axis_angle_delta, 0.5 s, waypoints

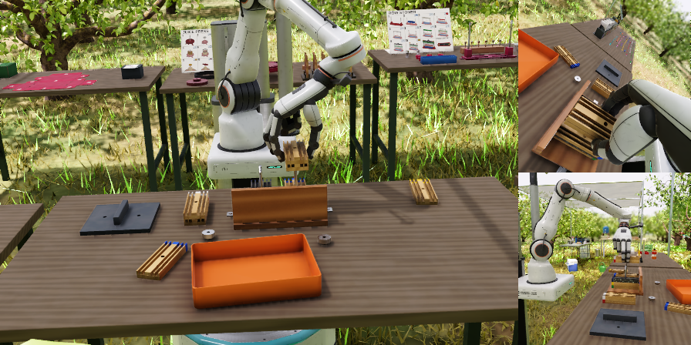R 521 165 167, 0 0 -100, 1 -100 0, 50, tips 21 31 176, 34 103 178, 9 103 177, -14 60 80, -31 60 72. Base. Camera 2033 118 667, -94 -3 -34, -2 100 -5

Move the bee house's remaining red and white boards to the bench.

position: 1.8 3.0 0.8; gripper: 3.6; thumb: 0.1 2.2 -0.5; index: -0.1 -1.2 -0.2; middle: 0.0 -1.1 -0.3; ring: 0.0 0.0 -0.1; little: 0.1 -0.1 0.1
base: 0.0 0.0 0.0
